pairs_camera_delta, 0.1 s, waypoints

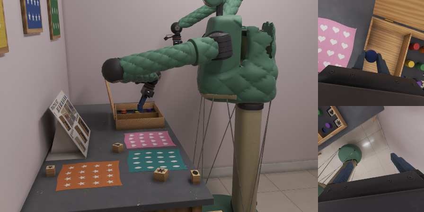R 135 -382 2497, 1 97 24, 9 -24 97, 110. L -116 -1 2016, -41 90 14, -20 -24 95, 32. Base. Camera 635, -1 -97 -24

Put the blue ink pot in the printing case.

R: position x=+0 y=+0 z=+0 rotation rx=+0.0 ry=+0.0 rz=+0.1 | L: position x=+26 y=-17 z=+94 rotation rx=+0.3 ry=+0.3 rz=+0.1 grip=-10 | base forward=+0 left=+0 turn_left=+0.0
